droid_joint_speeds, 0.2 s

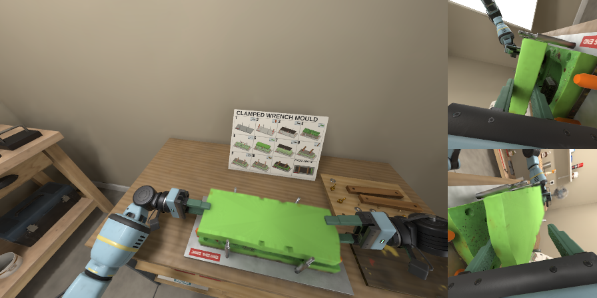R joints 25 90 -44 113 -11 49 -29, 333 -296 135, 17 94 -30, 7 30 95, 89. L joints 31 18 -18 95 109 -82 -168, 400 55 119, -17 -98 -2, 1 2 -100, 30. Torso joints 471. Base. Head 0 40. Camera 156 0 581, 77 0 -64, 0 -100 0

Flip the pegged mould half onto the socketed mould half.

[0.05, 0.14, 0.16, 0.30, -0.74, -0.38, 0.78, 0.13, -0.03, 0.03, 0.01, 0.06, -0.04, 0.04, 0.03, 1.00, 0.000, 0.000, 0.000, 0.00, 0.00, 0.00]
